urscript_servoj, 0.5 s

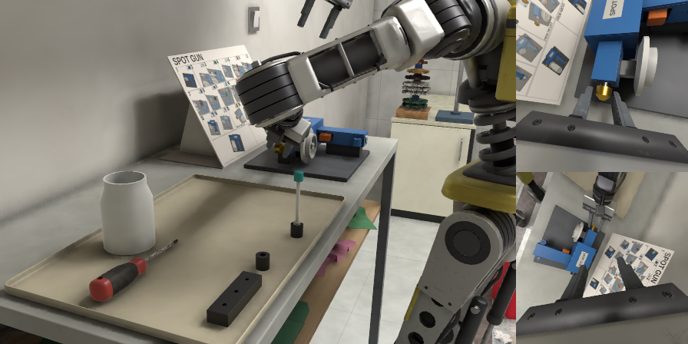R joints 101 23 -72 96 98 -85 -74, 440 20 334, 19 39 -90, 44 79 43, 54. L joints 51 60 -75 123 44 -46 -8, 438 141 62, 51 -43 -75, -86 -30 -41, 34. Torso joints 466. Base. Camera -328 1050 391, 64 -70 -31, -74 -68 1
servoj([1.7611, 0.3966, -1.2649, 1.6836, 1.7032, -1.4877, -1.2958]) # right
rq_move(130) # right
servoj([0.8858, 1.0545, -1.3137, 2.1391, 0.7696, -0.7956, -0.1433]) # left
rq_move(176) # left
set_torso([0.466])
set_base([0.000, 0.000, 0.0000])

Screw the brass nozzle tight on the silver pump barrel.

servoj([1.7619, 0.3962, -1.2644, 1.6810, 1.7044, -1.4887, -1.2974]) # right
servoj([0.9640, 0.9033, -1.1862, 1.6787, 1.7669, -1.1230, -0.5732]) # left
rq_move(175) # left
set_base([0.000, 0.000, -0.0003])
